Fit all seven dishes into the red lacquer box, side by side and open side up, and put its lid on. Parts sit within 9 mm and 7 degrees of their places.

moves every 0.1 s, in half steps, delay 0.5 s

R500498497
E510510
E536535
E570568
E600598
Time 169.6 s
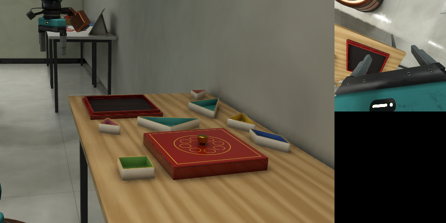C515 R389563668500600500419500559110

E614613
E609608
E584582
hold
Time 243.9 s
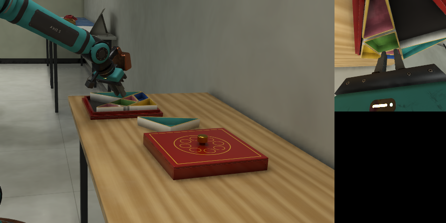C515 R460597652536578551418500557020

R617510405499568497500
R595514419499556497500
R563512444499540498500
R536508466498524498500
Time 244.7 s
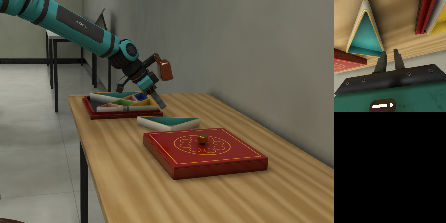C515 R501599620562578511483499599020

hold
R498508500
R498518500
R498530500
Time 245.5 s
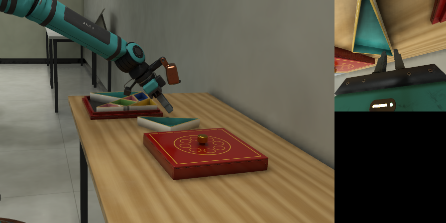C515 R506601616563577504494500600020

hold
hold
hold
R498498500500500500480
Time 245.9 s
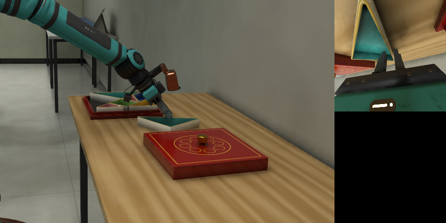C515 R506607616563577504494500600020

hold
hold
hold
hold
hold
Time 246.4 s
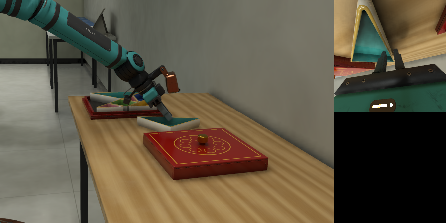C515 R506608616563577504494500600020

R498490498
R498480500
R494454502500498500500
R488432507500492500500
R469416518500480498500
R446418530500464498500
R421438546500446498500
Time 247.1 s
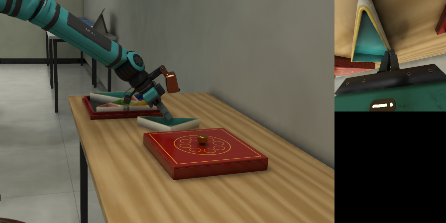C515 R506608616563577504494500600004

R404462558500434500500
R392482565500426500500
R388492567500424500500
R387496567500422500500
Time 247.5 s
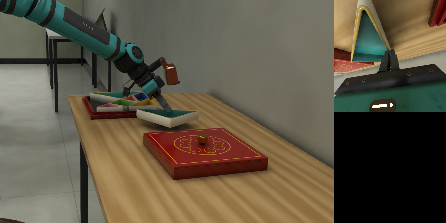C515 R504600617563577507490500599004

R386498564500422500500
R384498565500422500500
R380496565501422501500
R378496565501420502500
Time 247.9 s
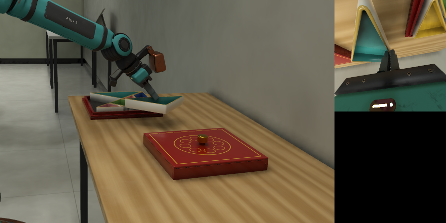C515 R490592626558577527458500591004

R377496564501418502500
R375498564501418502500
R375498561503418501500
R378500556502422501500
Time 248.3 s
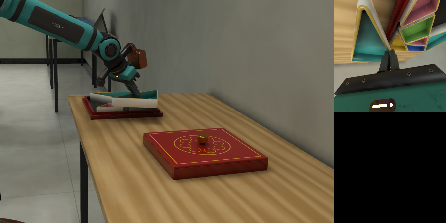C515 R472592637541577548423501564004

R386502552502426502500
R404510543500438502500
R429518531500454500500
R456518516500472500500
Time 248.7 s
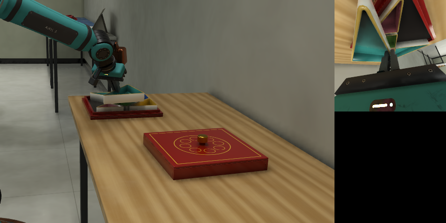C515 R452592648515578561403501524004

R478514507500486500500
hold
R496502499
hold
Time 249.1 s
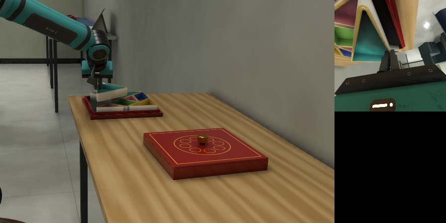C515 R433593657488577562402500482004

hold
hold
R501498498
R501502498
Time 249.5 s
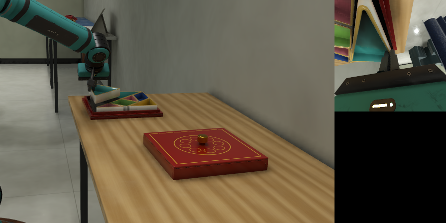C515 R427595659481577560405500469004

R501504498501500498500
R499508497
R499510497
R499510497
R501510498
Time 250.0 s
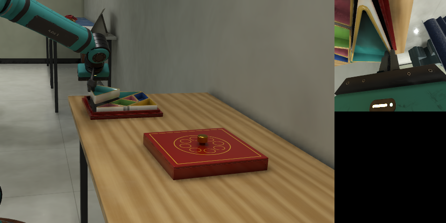C515 R427596659481577560405500469004

R501510498
R501510498
R498510499
R498510499
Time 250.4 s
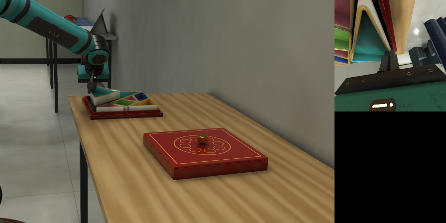C515 R427598659481578560405500469004

R498512499
R499512497
R499512497
R501510498
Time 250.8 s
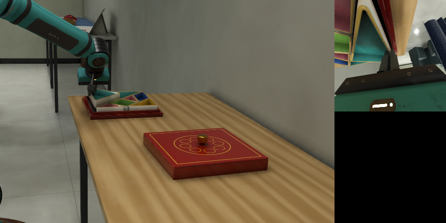C515 R428600659481578560405501469004

R501510498
R501510498
R499510497
R499508497
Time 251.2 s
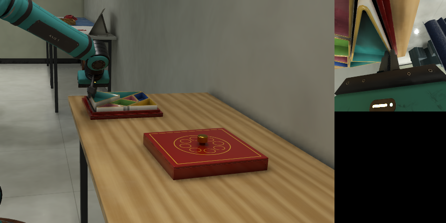C515 R427602659481577560405500469004

R498504499
hold
hold
R498500499500500500510
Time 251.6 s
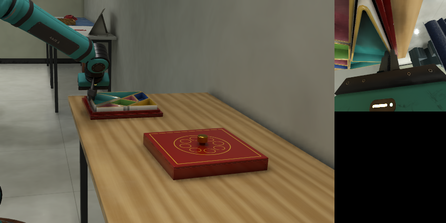C515 R428605659481578560405500469004

hold
hold
R501498498
hold
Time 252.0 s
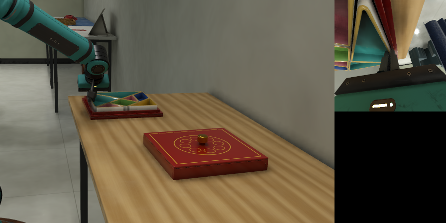C515 R428606659481577560405501469004

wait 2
R498490499
R499478497500500500540
R502454494500500500540
R511432485500504500540
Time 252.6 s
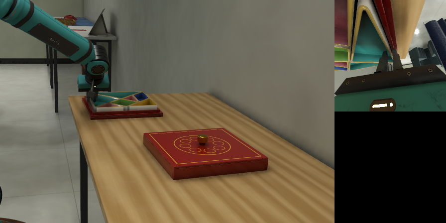C515 R428606659481577560405501469014

R533426464500512500519
R555434440500520500500
R583456412502530501500
R599478392500536500500
R611492377500542500500
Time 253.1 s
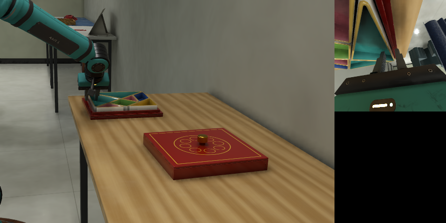C515 R428603659481577560405500469037

R616498373500544498500
R619498370500544498500
R618500369500544498500
R618500368498544500500
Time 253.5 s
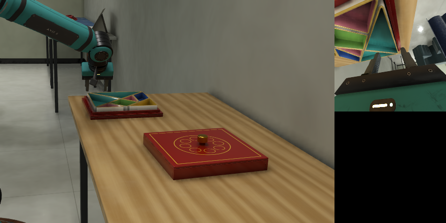C515 R435592651486577562402500478056

R618500368498544500500
R619500368498546500500
R620500367500546498500
R619500366499546498500
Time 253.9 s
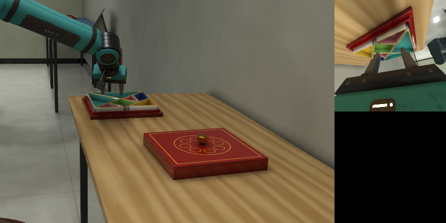C515 R454591631501577564400500502056

R619500366499544498500
R620500366499544498500
R619500366499544498500
R617500365499546498500
